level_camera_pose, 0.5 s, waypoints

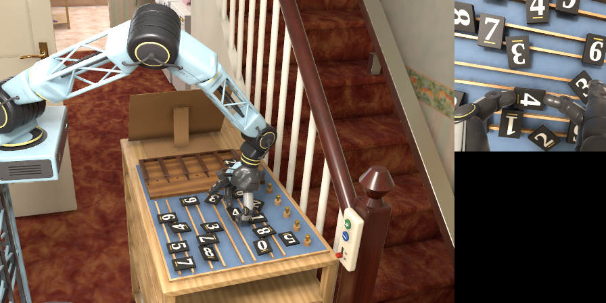R 48 900 1317, -23 97 -6, -40 -4 91, 49, tips 0 -38 161, 30 114 166, 0 34 160, -30 108 169. Camera 936, 1 46 89, 100 -3 0
R512725579477597494460496591049t500500500i500500500m500500500r500500500

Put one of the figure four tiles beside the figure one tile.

R515719603486599508513494599035t500506497i500490506m500492498r500491505
